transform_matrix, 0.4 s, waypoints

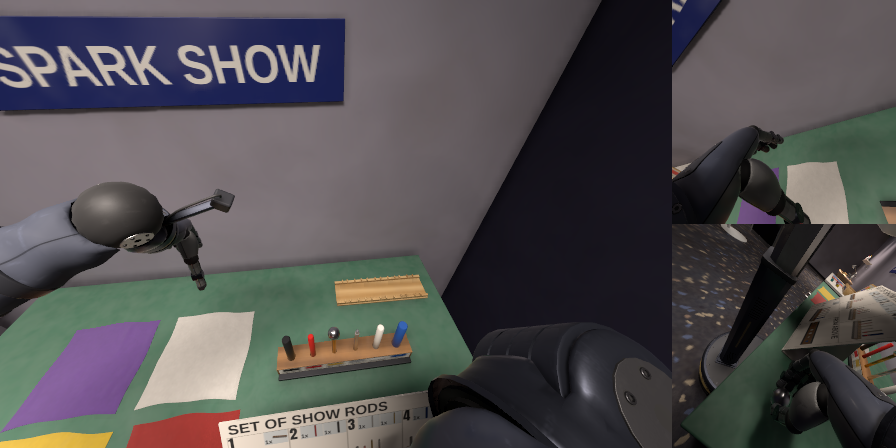R -45 -365 860, 0 0 -100, 28 96 0, 23, tips 15 28 124, 21 64 126, 4 66 125, -13 59 122, -28 61 109. L 517 47 1204, 0 0 -100, -100 0 0, 96, tips 15 12 123, 21 -106 124, 4 -106 125, -13 -107 122, -28 -104 102. Base. Head -30 40. Camera 123 -43 1551, 66 -39 -64, -50 -86 0
right matrix: -0.960 0.280 -0.005 -0.045 0.280 0.960 -0.001 -0.365 0.004 -0.002 -1.000 0.860; gripper: 0.023; thumb: 0.015 0.028 0.124; index: 0.021 0.064 0.126; middle: 0.004 0.066 0.125; ring: -0.013 0.059 0.122; little: -0.028 0.061 0.109
left matrix: 0.000 -1.000 0.000 0.517 -1.000 0.000 0.000 0.047 0.000 0.000 -1.000 1.204; gripper: 0.096; thumb: 0.015 0.012 0.123; index: 0.021 -0.106 0.124; middle: 0.004 -0.106 0.125; ring: -0.013 -0.107 0.122; little: -0.028 -0.104 0.102
base: 0.000 0.000 0.000
head: -0.529 0.699

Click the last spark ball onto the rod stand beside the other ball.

right matrix: -0.960 0.280 -0.005 0.058 0.280 0.960 -0.001 -0.408 0.005 -0.002 -1.000 0.959; gripper: 0.008; thumb: 0.015 0.036 0.122; index: 0.021 0.059 0.125; middle: 0.004 0.062 0.124; little: -0.027 0.061 0.109
left matrix: 0.000 -1.000 0.000 0.518 -1.000 0.000 0.000 0.048 0.000 0.000 -1.000 1.204
